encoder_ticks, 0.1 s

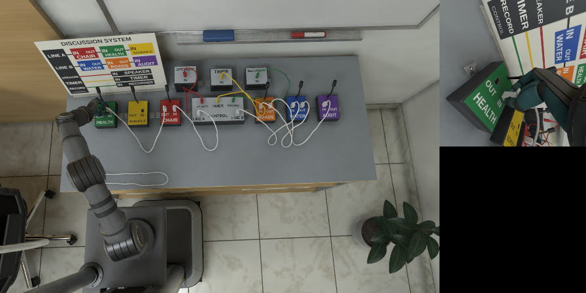R joints -16 45 17 88 104 -51 -110, 569 137 52, 0 -48 -88, 100 -1 0, 3, tips 11 30 104, 13 52 106, 6 38 53. Torso joints 477. Base. Camera 113 -289 1280, 23 -2 -97, -4 -100 2
1869,2558,2238,3052,3229,1470,795,3,11,30,104,13,52,106,6,38,53,477,0,0,2048

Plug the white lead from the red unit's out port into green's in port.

1869,2559,2238,3052,3230,1470,794,3,10,29,104,13,53,106,6,38,53,477,0,0,2048
